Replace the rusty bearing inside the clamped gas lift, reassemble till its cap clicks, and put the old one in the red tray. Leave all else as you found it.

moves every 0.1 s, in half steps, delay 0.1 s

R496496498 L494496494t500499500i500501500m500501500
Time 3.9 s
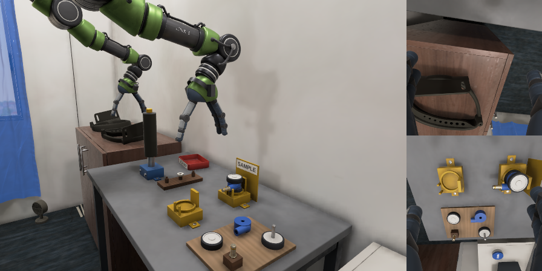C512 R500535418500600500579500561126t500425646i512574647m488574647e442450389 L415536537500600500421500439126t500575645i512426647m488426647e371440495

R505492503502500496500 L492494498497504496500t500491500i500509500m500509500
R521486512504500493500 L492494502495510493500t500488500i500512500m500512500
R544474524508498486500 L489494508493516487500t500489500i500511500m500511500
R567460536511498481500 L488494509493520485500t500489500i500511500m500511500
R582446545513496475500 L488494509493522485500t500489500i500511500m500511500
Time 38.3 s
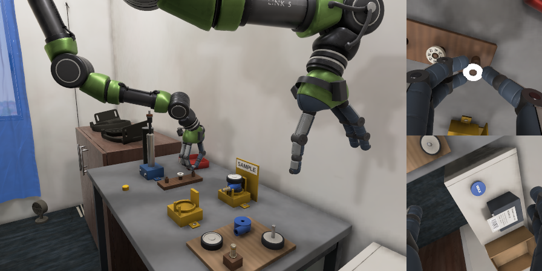C512 R558533359524597504593476529126t500425646i512574647m488574647e476460350 L491577471497600498573504568015t500517645i512485647m488485647e398494449

L500520500
L500528500
L500530500t500494498i500504498m500505498
L500520500t500498499i500501499m500502499
Lt500501500i500499500m500499500
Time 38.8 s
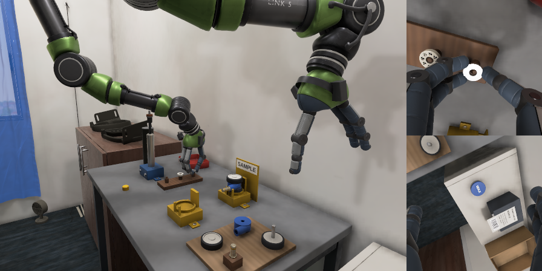C512 R558533359524597504593476529126t500425646i512574647m488574647e476459350 L492582471497600497573504568015t500517645i512485647m488485647e400493449

Lt500502500i500498500m500498500
Lt500503500i500497500m500497500
Lt500504500i500496500m500496500
Lt500504500i500495500m500495500
Lt500502500
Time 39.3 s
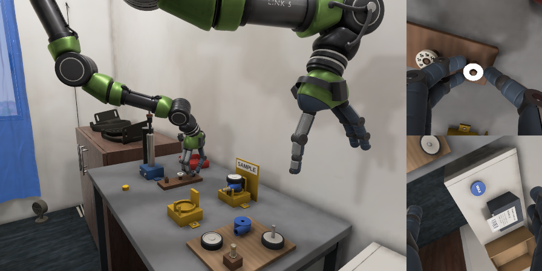C512 R558533359524597504593476529126t500425646i512574647m488574647e476460350 L492583471497600498573504568023t500521645i512481647m488481647e401493449

Lt500501500
hold
L496496499
L498478500
L496456499t500501500i500499500
L492422503500498500500
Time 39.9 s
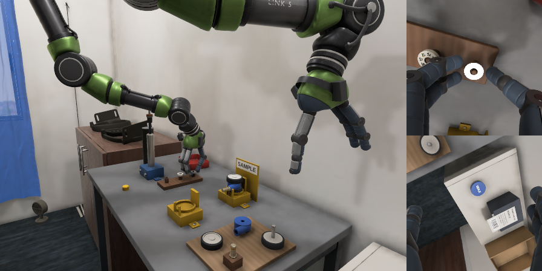C512 R558533359524597504593476529126t500425646i512574647m488574647e476460350 L492581471497600497573504568028t500523645i512478647m488478647e400493449

L481398505498494500500
L473380508498492500500
L466374509498490500500
L460372509500490502500
L454374510500490502500
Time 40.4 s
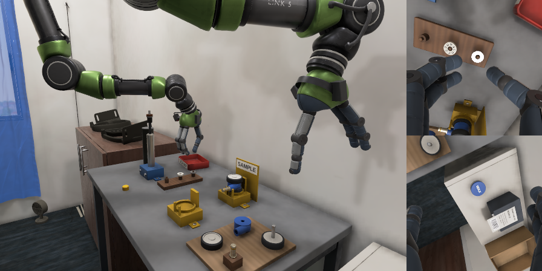C512 R558533359523597504593476529126t500425646i512574647m488574647e476460350 L488560472498600497570504572029t500524645i512477647m488478647e392496449

L450374511500490502500
L445378515500490502500
L437382515498490502500
L429386518498490502500
L418398521498490502500
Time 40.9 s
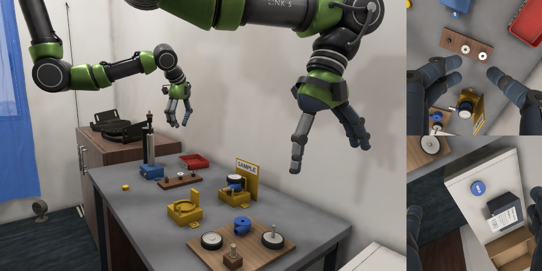C512 R558533359523597504593476529126t500425646i512574647m488574647e476459350 L477535475498600496564505576029t500524645i512477647m488478647e384497448

L410410524500490502500
L402434525500490502500
L399458526500490502500
L404484525500492502500
L416504521500494502500
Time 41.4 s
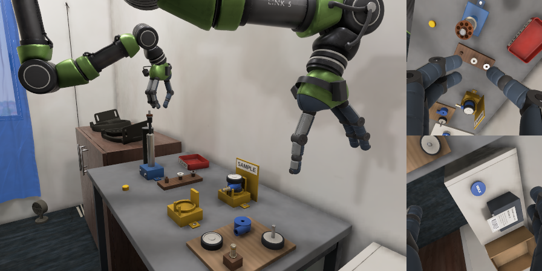C512 R558533359523597504593476529126t500425646i512574647m488574647e476459350 L459521479498600495559505581029t500524645i512477647m488478647e375498447

L441524514500496502500
L469538508
L487542504
L496538499
L498532500
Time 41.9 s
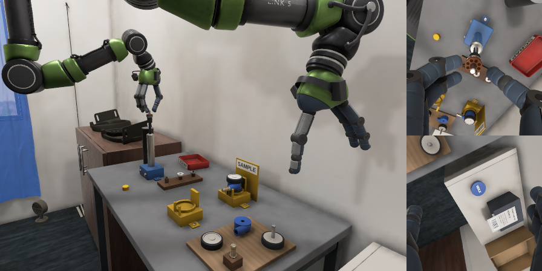C512 R558533359524597504593476529126t500425646i512574647m488574647e476459350 L450526482497600495557506582029t500524645i512477647m488478647e365498444

L498526500
L496518499
hold
hold
hold
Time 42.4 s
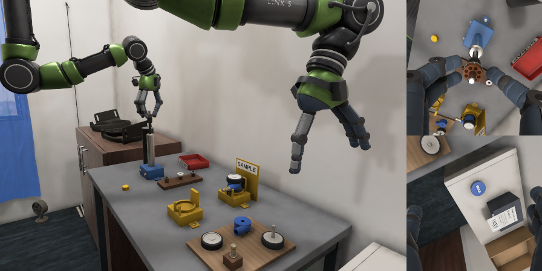C512 R558532359524597504593476529126t500425646i512574647m488574647e476459350 L450530482497600495557506582029t500524645i512477647m488478647e363498443

hold
Lt500495500i500505500m500506499
hold
Lt500495500i500505500m500506500
Lt500495500i500505500m500505500
Lt500495500i500505500m500501500
Lt500501500i500505500
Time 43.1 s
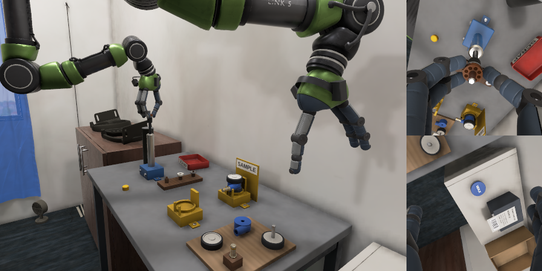C512 R558533359524597504593476529126t500425646i512574647m488574647e476459350 L450530482497600495557506582017t500518646i512484647m488483647e363498443

Lt500499500i500501500m500502500
L498500500t500487494i500509496m500512496
Lt500477489i500516493m500519493
Lt500476488i500518492m500519492
Lm500519492
Lt500477489i500518492m500520491
L498494500i500519492
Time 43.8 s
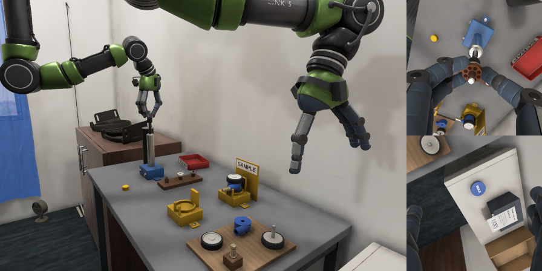C512 R558533359524597504593476529126t500425646i512574647m488574647e476459350 L450531482497600495557506582013t500515644i512486646m488485647e363498443

L498484500t500476488i500519491
L498474500t500474487i500521490m500522490
L498464500t500472485i500523489m500524489
L498456500t500470483i500525487m500526487
L496448499
L509452509500498500500
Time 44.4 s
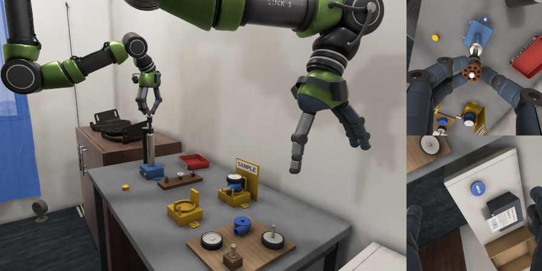C512 R558533359524597504593476529126t500425646i512574647m488574647e476459350 L450527482497600495557506582012t500515644i512486646m488485646e364498444

L529464524500496500500m500525488
L556488546500494500500
L580510566502494500500
L592532576502492498500
L596552578504492499500
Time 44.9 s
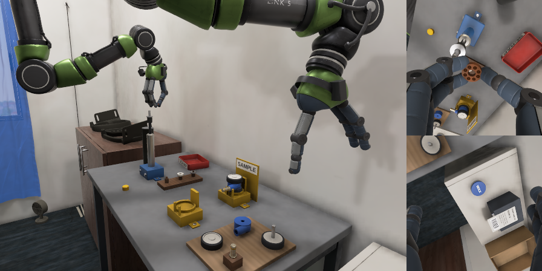C512 R558532359524597504593476529126t500425646i512574647m488574647e476459350 L458521488497600495555506583011t500515644i512485646m488486646e375498447

L589572573505490497500
L581590568505490497500
L572604561503490496500
L565614554503492496500
L558622549505492497500t500472484m500524488
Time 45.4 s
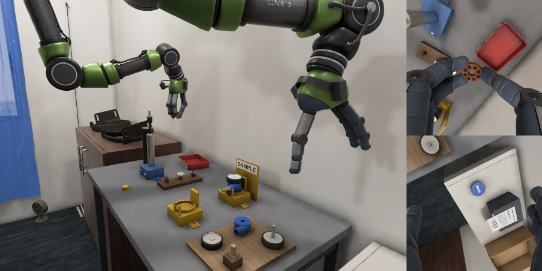C512 R558533359524597504593476529126t500425646i512574647m488574647e476460350 L476536502498600497550504587011t500514644i512485646m488486646e390495455

L553628542505492497500
L545632537505490497500
L540634532503490496500
L531622525503492496500
L520600517502494498500
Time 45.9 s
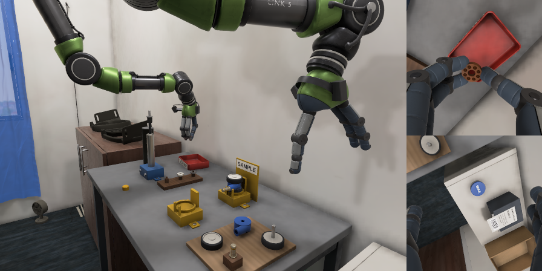C512 R558533359524597504593476529126t500425646i512574647m488574647e476460350 L487561512499600499544502590011t500514644i512485646m488486646e402491461

L511570510502496498500t500472485i500527486
L504540503
hold
hold
hold
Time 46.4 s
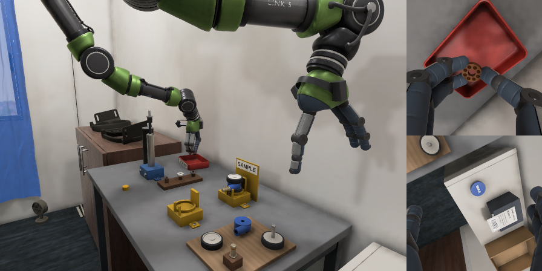C512 R558533359524597504593476529126t500425646i512574647m488574647e476460350 L491576514500600500541500591011t500514644i512485646m488486646e410487464

L498498500
L498502500t500474487i500524488m500522490
L502520502500506500500t500480491i500520491m500517492
L502540502500512500500t500483493i500517492m500515494
L502554502500514500500t500486495i500515494m500512495
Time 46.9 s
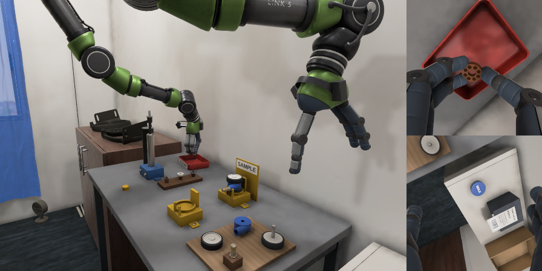C512 R558533359524597504593476529126t500425646i512574647m488574647e476460350 L491578514500600500543500590012t500515644i512485646m488486646e411486465

L500550502t500489497i500511496m500509497
L498534500t500496499i500504499m500503499
Lt500500499i500499500m500499500
Lt500501499i500498500m500498500
Lt500502499i500497500m500497500
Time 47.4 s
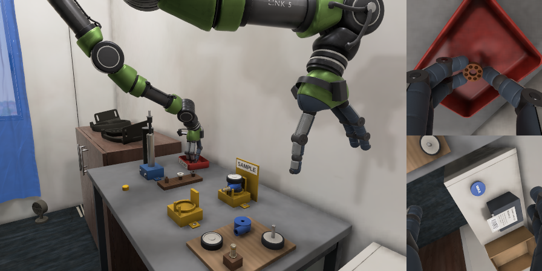C512 R558533359524597504593476529126t500425646i512574647m488574647e476460350 L492586515500600500547500588016t500518645i512484647m488485647e418482468

Lt500503500i500496500m500496500
Lt500502500
Li500497500m500497500
L498494500t500501500
L498474500t500502501m500498500
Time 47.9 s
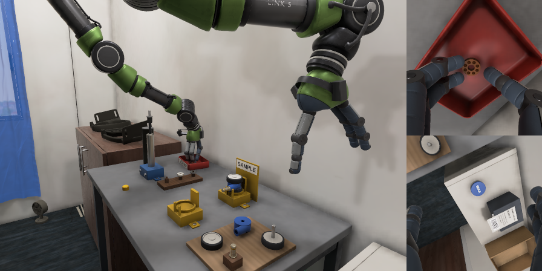C512 R558533359524597504593476529126t500425646i512574647m488574647e476460350 L491586514500600500547500588023t500520645i512480647m488480647e418481468

L497452495t500503501i500498500m500497500
L489440474500506500500
L485438447498512500500t500502500
L477446416498518502500
L475452391498522502500
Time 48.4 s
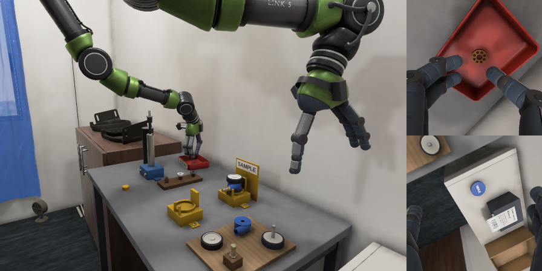C512 R558533359524597504593476529126t500425646i512574647m488574647e476460350 L490577510500600500550500586029t500523646i512478647m488477647e409487463

L471464377497526504500
L470474371495526503500
L470488369496526501500
L470498369496526501500
L470512371496526501500
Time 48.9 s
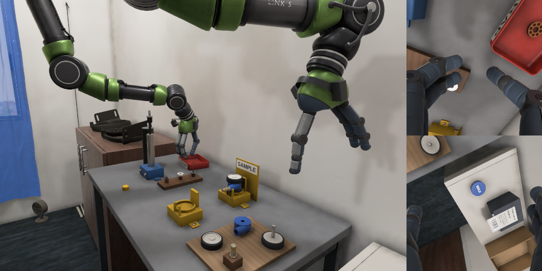C512 R558533359523597504593476529126t500425646i512574647m488574647e476459350 L485571485498600498564502576029t500524645i512477647m488477647e394495452

L473524379496524501500
L477532406496520501500
L485534435498516502500
L491526464
hold
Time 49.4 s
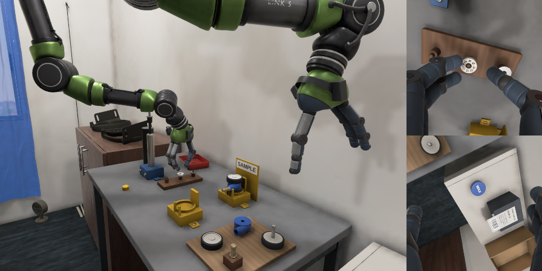C512 R558533359524597504593476529126t500425646i512574647m488574647e476459350 L481577464496600497575505566029t500524645i512477647m488477647e386497447

hold
L498500500
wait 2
L496508501
L496518501
L498524502
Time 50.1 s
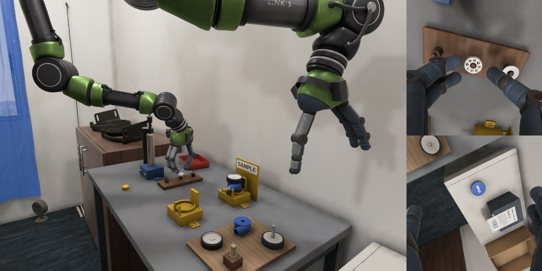C512 R558533359524597504593476529126t500425646i512574647m488574647e476459350 L480578464496600497576505565029t500524645i512477647m488477647e386497447

L498524502
hold
hold
L498502500
Lt500496500i500505500m500504500
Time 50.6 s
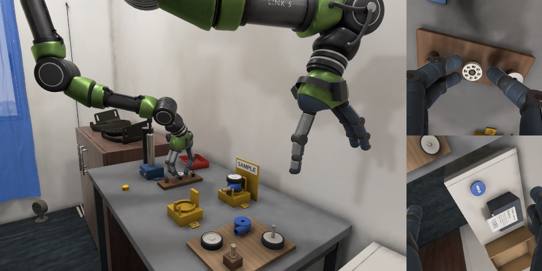C512 R558533359524597504593476529126t500425646i512574647m488574647e476459350 L480582464496600497576505565029t500524645i512477647m488477647e387497447

Lt500495500m500505500
Lt500495500i500505500m500505500
Lt500495500i500506500m500505500
Lt500495500i500505500m500505500
Lt500498500i500506500m500505500
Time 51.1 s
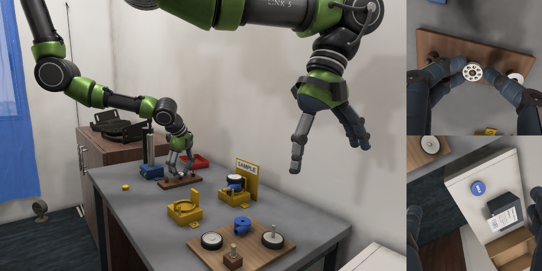C512 R558533359524597504593476529126t500425646i512574647m488574647e476459350 L480582464496600497576505565018t500518645i512483647m488482647e387497447

Lt500497499i500503499m500503499
Lt500490496i500507497m500507497
Lt500483493i500512495m500511495
Lt500483492i500513494m500512495
L498496500t500483493m500513495
